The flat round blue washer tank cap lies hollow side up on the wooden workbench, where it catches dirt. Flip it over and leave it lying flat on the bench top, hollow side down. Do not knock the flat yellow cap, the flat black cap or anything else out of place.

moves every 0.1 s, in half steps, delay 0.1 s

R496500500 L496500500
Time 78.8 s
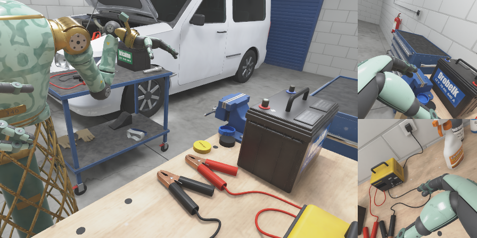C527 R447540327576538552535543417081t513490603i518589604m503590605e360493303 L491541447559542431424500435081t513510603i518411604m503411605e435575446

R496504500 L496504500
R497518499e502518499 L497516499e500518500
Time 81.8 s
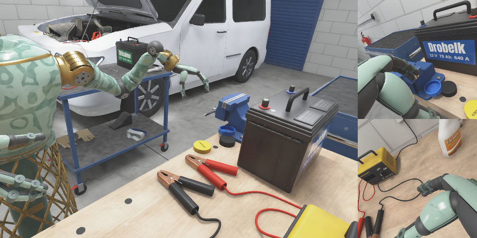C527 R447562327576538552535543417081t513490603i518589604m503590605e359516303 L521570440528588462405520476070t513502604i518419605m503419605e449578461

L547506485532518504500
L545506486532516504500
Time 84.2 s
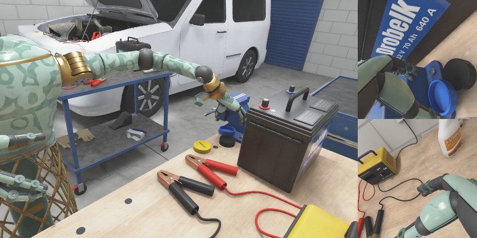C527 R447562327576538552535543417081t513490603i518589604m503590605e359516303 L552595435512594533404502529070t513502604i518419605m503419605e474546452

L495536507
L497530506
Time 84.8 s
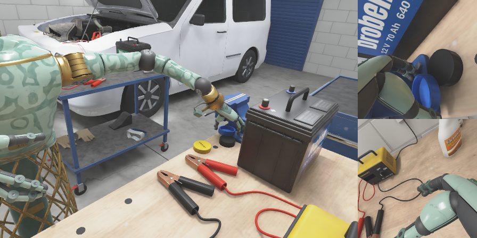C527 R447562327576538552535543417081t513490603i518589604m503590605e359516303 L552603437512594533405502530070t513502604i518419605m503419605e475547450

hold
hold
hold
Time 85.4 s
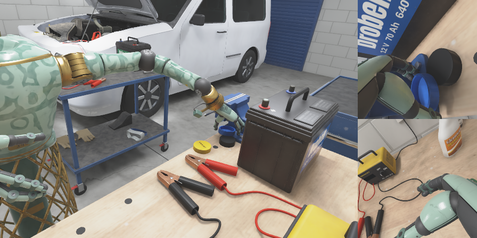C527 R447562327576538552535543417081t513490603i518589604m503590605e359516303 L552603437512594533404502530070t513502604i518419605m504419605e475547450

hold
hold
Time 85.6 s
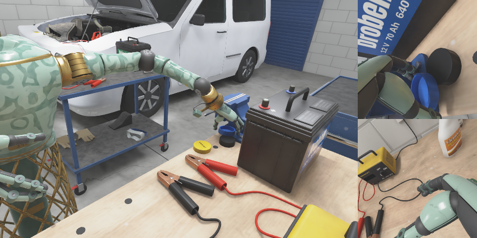C527 R447562327576538552535543417081t513490603i518589604m503590605e359516303 L551603437512594533404502529070t513502604i518419605m503419605e475547451

Rt500501501i500499501m500498500 Lt500498500i500502500m500502500
Rt500505501i500495501m500495500 Lt500490500i500510500m500510500
Rt500504501i500495501m500495500 Lt500488500i500512500m500512500
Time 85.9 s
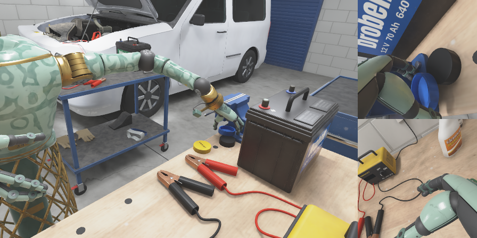C527 R447562327576538552535543417081t513491604i518588605m503589605e359516303 L551603437512594533404502530067t513501605i518420605m504420605e475547451

Rt500504501i500498500m501500500 Lt500489500i500511500m500512500
Rt500508501i500501500m500499500 Lt500499500i500499500m500499500
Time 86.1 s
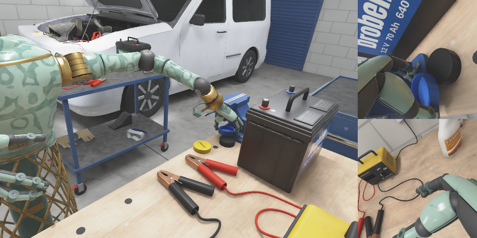C527 R447562327576538552535543417077t513494604i518581607m503585605e359516303 L551603437512594533404502530055t513495605i518427605m503427605e475547451

Rt500502500i500502499m500498500 Lt500492500i500502500m500499499
Rt500504501i500503499 Lt500486500i500505500m500501499
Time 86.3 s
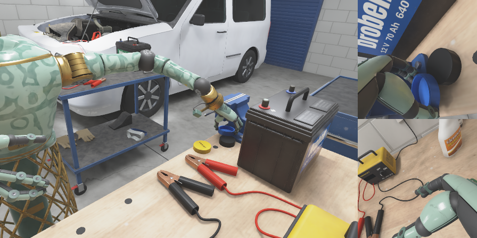C527 R447562327576538552535543417075t513496605i518581607m504586605e359516303 L551603437512594533404502530055t513496605i518428605m503428606e475547451

Rt500497500i500504499m500499500 Lt500485499i500508500m500504499
Ri500502499m500499500 L495496499t501485499i499511500m500507500
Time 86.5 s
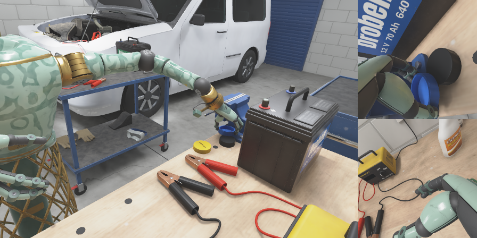C527 R447562327576538552535543417073t513498605i518582606m504584605e359516303 L551603437512594533404502530055t513494605i518427605m503426605e475547451

R499500498498498497500i500499499 L492482493
R502502496493494492500i500498500 L485462486
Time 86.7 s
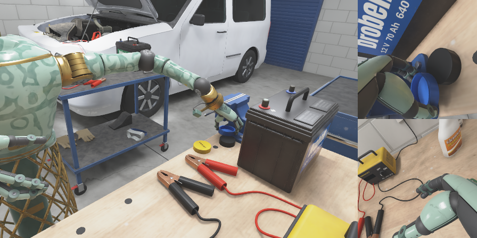C527 R447562327576538552536542417076t513496605i518584606m504584605e359516303 L551602437512594533405502530054t513493605i518427606m503426605e475547451

R507504492490488490500 L473450469496496505500i500511499
R512504489488484486500 L463448452488494511500
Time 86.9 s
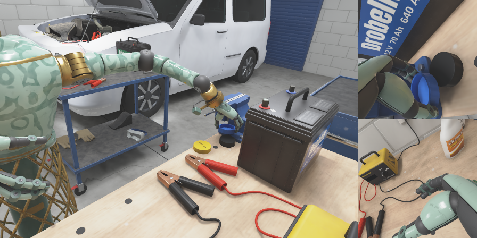C527 R448562327576537553540538417075t513495605i518583605m504583605e359519301 L550598434512594532404502529054t513493605i517427606m503427605e474547453

R514504488486484483500 L459454445480492518500
R515504487484484484500 L462462446475490521500
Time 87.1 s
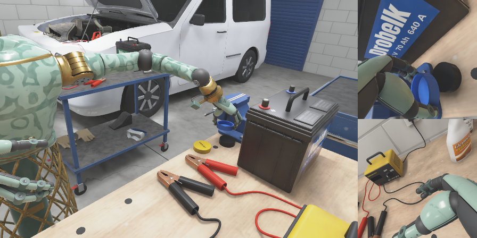C527 R450563326575536556545534418075t513495605i518583605m504583605e359521300 L547594430508595529404500527054t513494605i518428605m503427605e474547453

R515504487484484484500 L462468446474490524500
R515504487484484484500 L458472443474490524500
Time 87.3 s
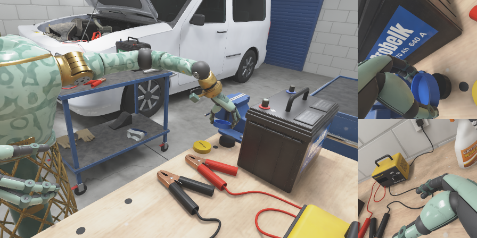C527 R452563324573535558552526419075t513495605i518583605m504583605e359524298 L543589424499598520403494524054t513494605i518428605m503427605e474545452

R516504484486484483500 L454472439474488524500
R516502484486484483500 L452472433473488522500
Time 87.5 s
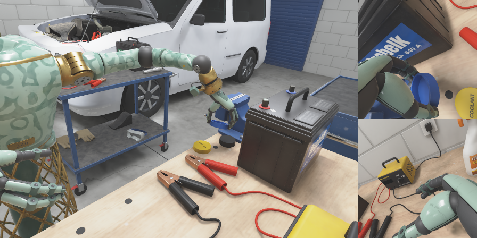C527 R454564323572535561559518421075t513495605i518583605m504583605e360528297 L538586417490599510403487521054t513494605i518428605m503427605e475543450

R516502484484484484500 L450474429473490522500
R516502484484484484500 L447476427473490522500
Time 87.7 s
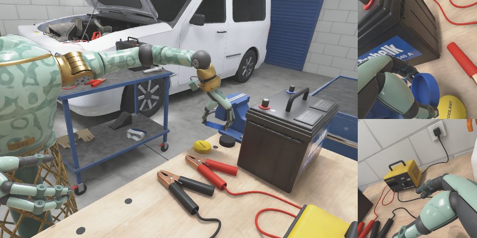C527 R457564321569533564566507425075t513495605i518583606m504583605e360534295 L532583407479598497404480518054t513494605i518428605m503427605e476541448

R516502484486484483500 L445478423474490524500
R516502484486484483500 L444480422474490524500
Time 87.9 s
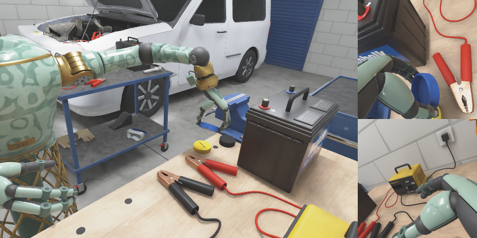C527 R459564319567533566571498429075t513495605i518583606m504583605e361539294 L526580398471595487405473517054t513494605i518428605m503427605e477539447

R517502486484484484500 L444482422473490522500
R515502487484484484500 L444484422473490522500
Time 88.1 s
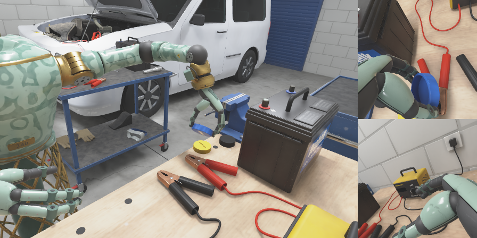C527 R461565317565533569575490434075t513495605i518583606m504583605e362544293 L520578389463590477407466516054t513494605i518428605m503427605e477538445

R515502487487484485500 L443486420473490522500
R515502487487484485500 L444488419473490522500
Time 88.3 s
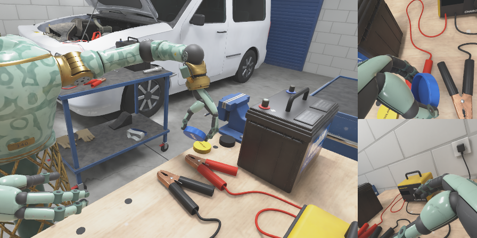C527 R463565316562534571578482440075t513495605i518583606m504583605e364550293 L514576380457584467410460516054t513494605i518428605m503427605e478536444

R515504487484484484500 L444490419473490522500
R515504489484484484500 L443490420473488522500
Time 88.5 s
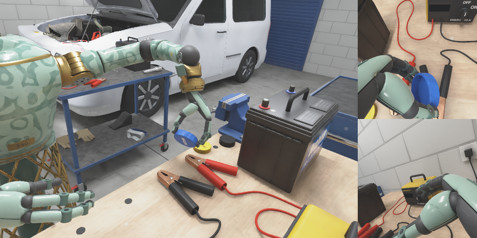C527 R465565314559534573580474446075t513495605i518583606m504583605e366556294 L508575371452577457413454517054t513494605i518428605m503427605e479535441

R514504492486484483500 L443492420473488522500
R514504492486484483500 L442494418473490522500
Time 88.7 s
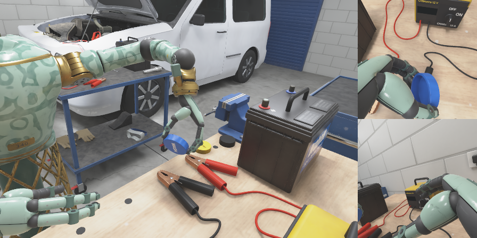C527 R466566313558535574582468452075t513495605i518583606m504583605e367558294 L503573364449570451415450517054t513494605i518428605m503427605e480535440

R512504493486484483500 L443496420472490523500
R511504496486484483500 L444498422472490523500
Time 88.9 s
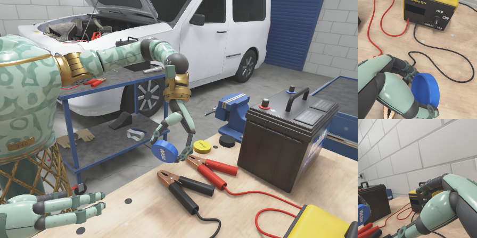C527 R469567312554536576582458461075t513495605i518583606m504583605e373564296 L496572352444558440420443520054t513494605i518428605m503427605e481534435

R511506499484484484500 L445500423472488523500
R511506499484484484500 L448502426472488523500
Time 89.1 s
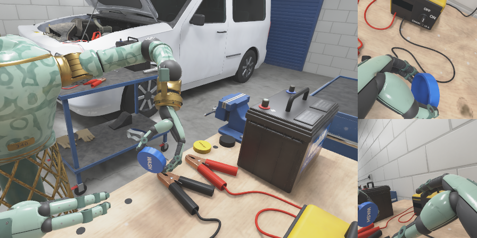C527 R470567312552536577582453467075t513495605i518583606m504583605e375565297 L491572345442549435423440522054t513494605i518428605m503427605e482534434

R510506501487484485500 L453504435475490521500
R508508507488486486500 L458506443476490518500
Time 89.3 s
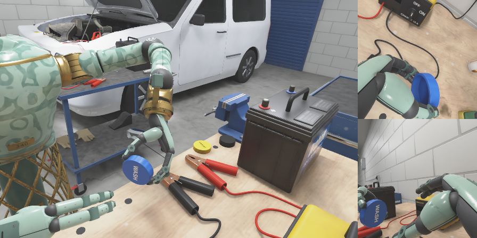C527 R471568311550538578580446475075t513495605i518583606m504583605e379566298 L486572337442537428428435525054t513494605i518428605m503427605e483534429

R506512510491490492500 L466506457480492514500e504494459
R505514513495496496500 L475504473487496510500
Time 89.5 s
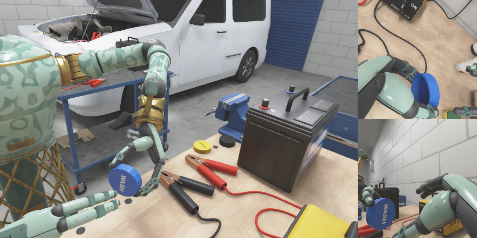C527 R473569312547539579578440483075t513495605i518583606m504583605e385567301 L481572329442524422433432529053t513494605i518428605m503427605e484533423

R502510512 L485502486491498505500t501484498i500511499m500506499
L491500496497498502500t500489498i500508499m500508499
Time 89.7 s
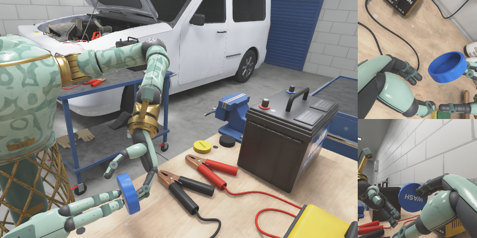C527 R474571313546540579578439485075t513495605i518583606m504583605e386568301 L479572327442520421434431531036t513483604i518436605m503432605e484533422

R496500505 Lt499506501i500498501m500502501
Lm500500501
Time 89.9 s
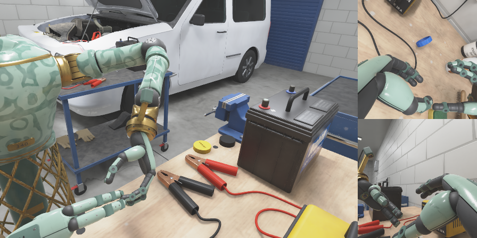C527 R474571313547540579578439485075t513495605i518583606m504583605e386568301 L479572326443518420435431531026t514477603i518440604m503436604e484533421

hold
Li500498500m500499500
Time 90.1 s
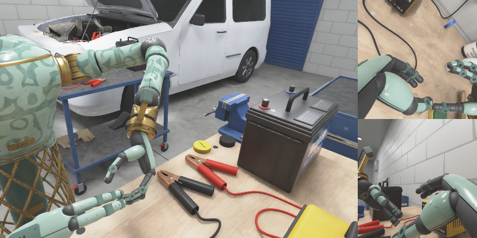C527 R474571314547540579578439485075t513495605i518583606m504583605e386568301 L479572326443518420435431531034t513483604i518437605m503436605e484532421

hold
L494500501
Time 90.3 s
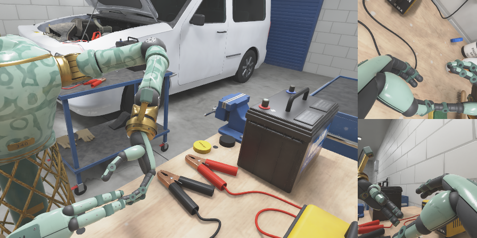C527 R474571313547540579578439485075t513495605i518583606m504583605e386568301 L479572326443518420435431531037t513485605i518436605m503436605e484532421

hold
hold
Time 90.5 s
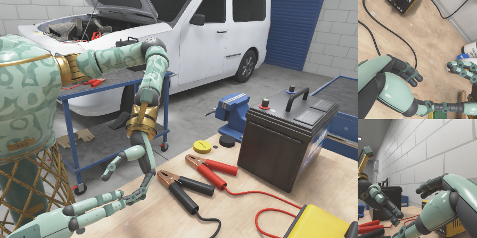C527 R474571313547540579578439485075t513495605i518583606m504583605e386568301 L479572326443518420435431531037t513485605i518436605m503435605e484532421

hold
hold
